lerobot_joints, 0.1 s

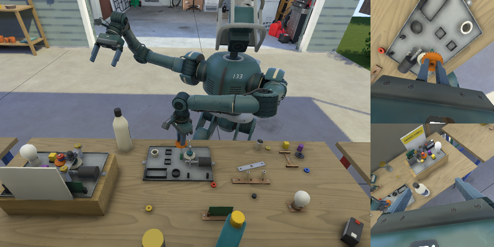R joints 115 86 -66 100 -87 92 -169, 426 -467 408, 72 7 -69, 10 -100 0, 110. L joints 105 3 -102 84 -74 81 49, 430 -61 123, 0 0 -100, -49 -87 0, 18. Torso joints 323. Base. Camera 1009 275 743, -69 -38 -61, -49 87 2
{"right_j1.pos": 115.2, "right_j2.pos": 85.5, "right_j3.pos": -65.6, "right_j4.pos": 100.1, "right_j5.pos": -87.1, "right_j6.pos": 92.4, "right_j7.pos": -169.2, "right_grip.pos": 100, "left_j1.pos": 104.7, "left_j2.pos": 3.1, "left_j3.pos": -101.7, "left_j4.pos": 84.3, "left_j5.pos": -74.2, "left_j6.pos": 81.0, "left_j7.pos": 48.9, "left_grip.pos": 16, "t1.pos": 323.3, "forward.pos": 0.0, "left.pos": 0.0, "turn_left.pos": 0.0}

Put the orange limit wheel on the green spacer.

{"right_j1.pos": 115.2, "right_j2.pos": 85.5, "right_j3.pos": -65.6, "right_j4.pos": 100.1, "right_j5.pos": -87.1, "right_j6.pos": 92.4, "right_j7.pos": -169.2, "right_grip.pos": 100, "left_j1.pos": 103.3, "left_j2.pos": 3.1, "left_j3.pos": -102.7, "left_j4.pos": 84.6, "left_j5.pos": -75.4, "left_j6.pos": 79.7, "left_j7.pos": 49.1, "left_grip.pos": 12, "t1.pos": 323.3, "forward.pos": 0.0, "left.pos": 0.0, "turn_left.pos": 0.0}
